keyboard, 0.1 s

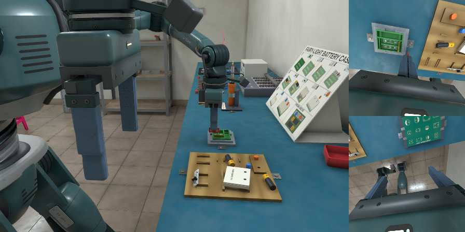R -70 127 283, 0 100 0, -11 0 -99, 110. L 113 301 765, 0 100 -1, -19 -1 -98, 1. Base. Camera 1172, -1 33 94, 100 2 0

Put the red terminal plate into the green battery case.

L> d6 f1 w18 q1 x1
